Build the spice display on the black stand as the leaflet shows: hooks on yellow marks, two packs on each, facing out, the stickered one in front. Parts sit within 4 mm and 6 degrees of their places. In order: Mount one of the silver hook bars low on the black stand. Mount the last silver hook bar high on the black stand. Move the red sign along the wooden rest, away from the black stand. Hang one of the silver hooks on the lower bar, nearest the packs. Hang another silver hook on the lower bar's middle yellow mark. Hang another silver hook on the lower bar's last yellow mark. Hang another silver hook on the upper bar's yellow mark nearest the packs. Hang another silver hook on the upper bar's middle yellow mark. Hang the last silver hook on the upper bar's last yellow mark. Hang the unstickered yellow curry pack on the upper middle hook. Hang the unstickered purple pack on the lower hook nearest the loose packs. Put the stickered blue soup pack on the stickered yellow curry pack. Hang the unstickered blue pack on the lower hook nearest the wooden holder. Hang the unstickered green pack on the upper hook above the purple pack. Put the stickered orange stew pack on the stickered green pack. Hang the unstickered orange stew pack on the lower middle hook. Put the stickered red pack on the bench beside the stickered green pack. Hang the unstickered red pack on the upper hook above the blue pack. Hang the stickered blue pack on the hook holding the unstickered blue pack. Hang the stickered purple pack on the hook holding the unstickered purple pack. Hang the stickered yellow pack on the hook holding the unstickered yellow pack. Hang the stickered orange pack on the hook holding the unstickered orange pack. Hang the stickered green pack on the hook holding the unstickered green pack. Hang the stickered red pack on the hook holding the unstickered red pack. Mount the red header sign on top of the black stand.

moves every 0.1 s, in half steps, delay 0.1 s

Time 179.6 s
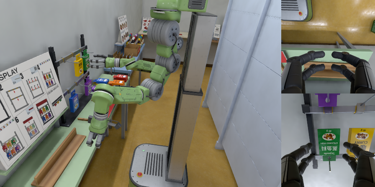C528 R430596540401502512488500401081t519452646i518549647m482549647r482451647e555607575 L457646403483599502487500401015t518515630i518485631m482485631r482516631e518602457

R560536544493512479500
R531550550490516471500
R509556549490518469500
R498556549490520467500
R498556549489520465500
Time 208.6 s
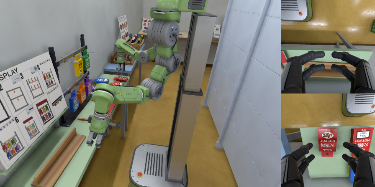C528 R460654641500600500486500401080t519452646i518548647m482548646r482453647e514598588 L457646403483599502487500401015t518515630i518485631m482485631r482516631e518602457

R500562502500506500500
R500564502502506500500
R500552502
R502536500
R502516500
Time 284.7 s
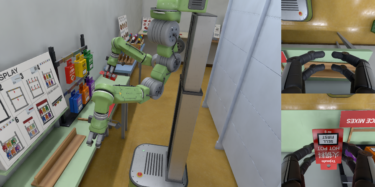C528 R443629565465594506489502401065t518460646i518541646m482541646r482460646e536600564 L457646403483599502487500401015t518515630i518485631m482485631r482516631e518601457

R492456406501498538500
R492458410501498538500
R493462416503500538500
R493462420503500540500
R494464422503500540500
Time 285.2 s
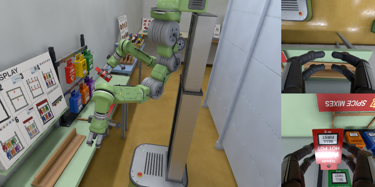C528 R440617541435576509488501401065t518460646i518541646m482541646r482460646e543603566 L457646403483599502487500401015t518515630i518485631m482485631r482516631e518601457

R494464422503500540500
R494464422504498542500
R494464422504498542500
R494464424503500540500
R494466424503500540500
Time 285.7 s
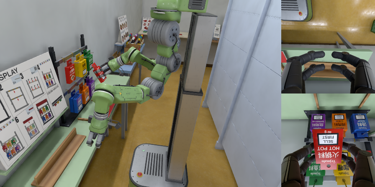C528 R437607520412547511488501401065t518460646i518541646m482541646r482460646e540606565 L457646403483599502487500401015t518515630i518485631m482485631r482516631e518601457

R494466422505500540500
R494464422506500542500
R490464421504500542500
R485466419503498538500
R473472417504498532500
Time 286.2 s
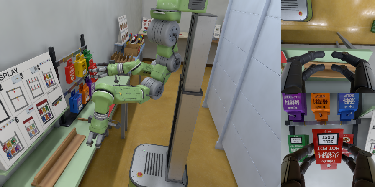C528 R433597498402512513487500401065t518460646i518541646m482541646r482460646e533608554 L457646403483599502487500401015t518515630i518485631m482485631r482516631e518601457

R461480420503498524500
R460488439502500514500
R469494462
R484498484
R496498499
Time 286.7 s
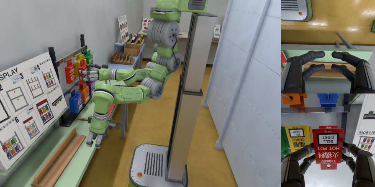C528 R425594483401500513487500401065t518460646i518541646m482541646r482460646e526606541 L457646403483599502487500401015t518515630i518485631m482485631r482516631e518601457

hold
hold
hold
hold
R492502503500498500500
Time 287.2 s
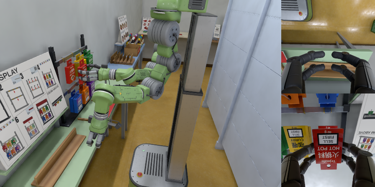C528 R425594484401501513487500401065t518460646i518541646m482541646r482460646e525606541 L457646403483599502487500401015t518515630i518485631m482485631r482516631e518601457

R483504506
R473504508498498498500
R465504507
R465502507500500500500
R469498506
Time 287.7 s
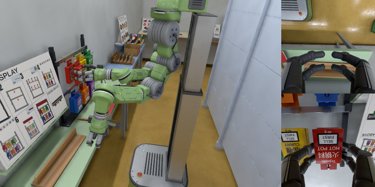C528 R417595485401501512488500401065t518460646i518541646m482541646r482460646e522606540 L457646403483599502487500401015t518515630i518485631m482485631r482516631e518601457

R478498505
R488498504
R497504504
R501506504
hold
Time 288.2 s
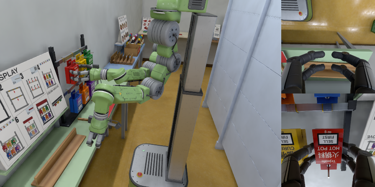C528 R413596485401501512488500401065t518460646i518541646m482541646r482460646e521605539 L457646403483599502487500401015t518515630i518485631m482485631r482516631e518601457

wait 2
Rt500507499i500490499m500490499r500510499
Rt500501500i500500501m500500501r500501500
Rt500499500i500501500m500501500r500499500
Rt500499500i500501500m500501500r500499500
Rt500498500i500501500m500501500r500498500
Rt500498500i500502500m500502500r500498500
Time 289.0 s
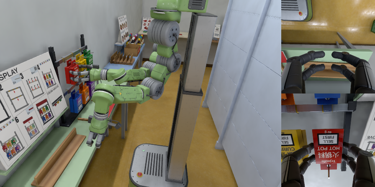C528 R413596485401501512488500401071t518457646i518544647m482544647r482457646e521605539 L457646403483599502487500401015t518515630i518485631m482485631r482516631e518601457

Rt500493500i500506500m500506500r500493500
Rt500494500m500505500r500495500
Rt500496500i500503500m500503500
hold
R516498500
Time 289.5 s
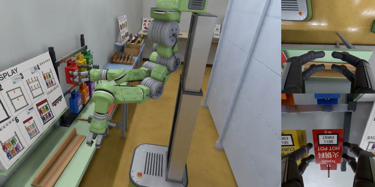C528 R413596485401501512488500401082t518451647i518549647m482549647r482452646e521605539 L457646403483599502487500401015t518515630i518485631m482485631r482516631e518601457

R540498497
R567500503
R587502519502496498500
R582508527509492491500
R558518525514484482500
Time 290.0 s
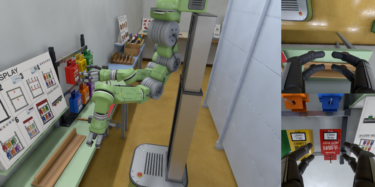C528 R430597487400505509492503400082t518451647i518549647m482549647r482452646e530608548 L457646403483599502487500401015t518515630i518485631m482485631r482516631e518601457

R533524518517480478500
R522528515521478475500
R518528512521476475500
R518526512519476475500
R520526512519478475500
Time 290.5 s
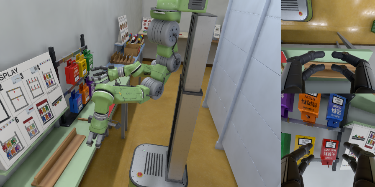C528 R436605490404527491515520403082t518451647i518549647m482549647r482452646e536607559 L457646403483599502487500401015t518515630i518485631m482485631r482516631e518601457

R520526514521478473500
R518526512521476473500
R518526512519476475500
R518526512519478475500
R518526512521478473500
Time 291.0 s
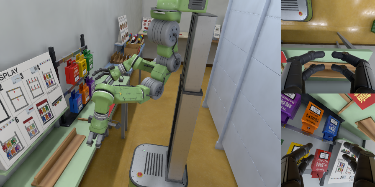C528 R441613493416551479540531414082t518451647i518549647m482549647r482452646e539605564 L457646403483599502487500401015t518515630i518485631m482485631r482516631e518601457

R516528512521476473500t500499500i500501500m500501500r500498500
R514528512521476473500
R514530514519478473500
R512530517519478475500m500501500
R510530517521476475500
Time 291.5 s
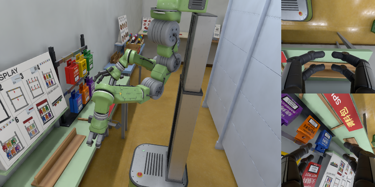C528 R445622496436573474565533431083t518450647i518550647m482549647r482450646e537602562 L457646403483599502487500401015t518515630i518485631m482485631r482516631e518601457

R510530517521476473500
R508528517519478473500
R508530517521478473500
R508532517521478473500
R508530517521476475500
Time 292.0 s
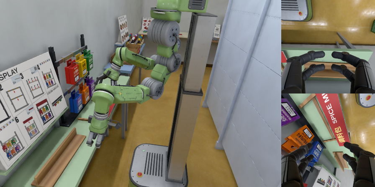C528 R448631500461590479585525453083t518450647i518550647m482550647r482450646e531599558 L457646403483599502487500401015t518515630i518485631m482485631r482516631e518601457

R510530517519476475500
R510530517519478475500
R508532517521478473500
R508532517521478473500
R506542515519478475500
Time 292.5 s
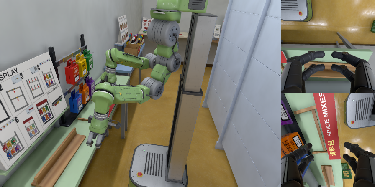C528 R450640505487599491597510476083t518450647i518550647m482550647r482450646e521595552 L457646403483599502487500401015t518515630i518485631m482485631r482516631e518601457

R502558516517480478500
R496564513514484484500
R493554509507492493500
R495536505
R500516502
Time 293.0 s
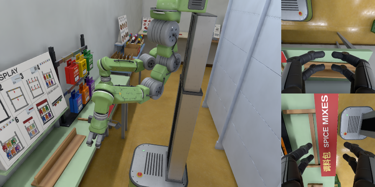C528 R449654507501600500599499488083t518450647i518550647m482550647r482450646e514596548 L457646403483599502487500401015t518515630i518485631m482485631r482516631e518601457

hold
hold
R500498502500500500500
hold
hold
